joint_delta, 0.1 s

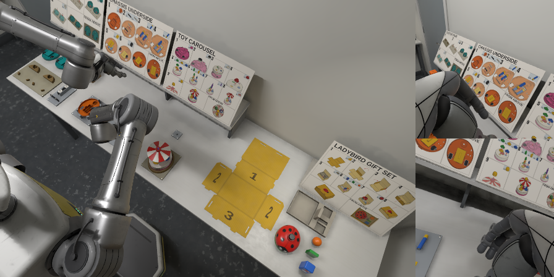R joints 107 -1 -113 87 -121 66 -34, 524 169 937, 13 16 -98, 96 -26 9, 34, tips 14 25 134, 26 75 135, 7 75 135, -11 44 71. L joints 130 64 -116 121 -111 75 -18, 602 202 1263, 55 -27 -79, -44 -90 0, 15, tips 15 -29 134, 16 -73 135, 7 -47 80, -11 -43 71. Torso joints 824. Base. Camera 201 -449 2015, 41 24 -88, 57 -82 4

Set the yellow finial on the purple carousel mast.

R462493517447490470361499t500501500i500500500m500501501r500500500 L498498500500499500502499t500500500i500500500m500500500r500500500 T501 B500500500
